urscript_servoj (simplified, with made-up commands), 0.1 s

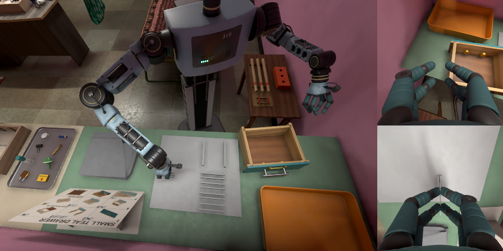R joints 59 71 -87 102 73 -66 58, 419 -349 123, 2 0 -100, 92 -39 2, 0, tips 18 -5 130, 19 6 131, -19 6 130, -19 -5 131. L joints -36 40 36 133 52 -67 92, 409 399 260, 64 -6 -76, -9 -100 0, 17, tips 19 17 131, 19 -17 131, -19 -17 131, -19 17 131. Torso joints 821. Base. Camera 652 -253 947, -47 9 -88, 30 95 -6
right: servoj([1.0264, 1.2315, -1.5109, 1.7878, 1.2683, -1.1580, 1.0128])
right: rq_move(255)
right: set_thumb([0.018, -0.005, 0.130])
right: set_index([0.019, 0.006, 0.131])
right: set_middle([-0.019, 0.006, 0.130])
right: set_ring([-0.019, -0.005, 0.131])
left: servoj([-0.6324, 0.6939, 0.6272, 2.3292, 0.9116, -1.1732, 1.5995])
left: rq_move(216)
left: set_thumb([0.019, 0.017, 0.131])
left: set_index([0.019, -0.017, 0.131])
left: set_middle([-0.019, -0.017, 0.131])
left: set_ring([-0.019, 0.017, 0.131])
set_torso([0.821])
set_base([0.000, 0.000, 0.0000])

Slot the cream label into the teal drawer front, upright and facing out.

right: servoj([1.1034, 1.2337, -1.4742, 1.8446, 1.3239, -1.2759, 0.8364])
right: set_thumb([0.018, 0.019, 0.114])
right: set_index([0.019, -0.031, 0.101])
right: set_middle([-0.019, -0.028, 0.104])
right: set_ring([-0.019, 0.029, 0.103])
left: servoj([-0.6298, 0.6967, 0.6266, 2.3286, 0.9123, -1.1752, 1.6015])
left: set_thumb([0.019, 0.017, 0.130])
left: set_index([0.019, -0.016, 0.131])
left: set_ring([-0.019, 0.018, 0.131])
set_base([0.000, 0.000, 0.0003])
